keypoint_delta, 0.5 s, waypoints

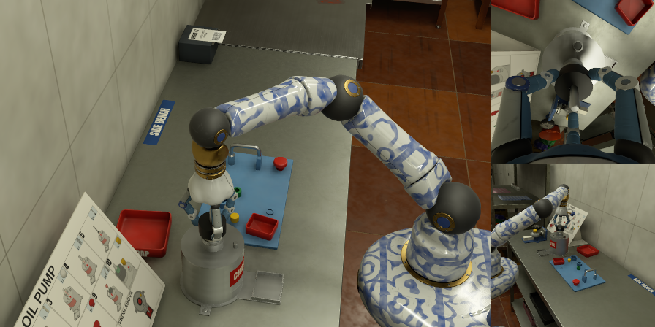R -47 971 933, 1 100 0, 96 -1 -27, 51, tips 0 -32 146, 30 17 146, -29 17 146. Base. Camera 1159, 2 65 76, 100 -2 0

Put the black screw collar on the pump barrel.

R501516500514498496484500504t500517494i478487491m523489491 B500500500
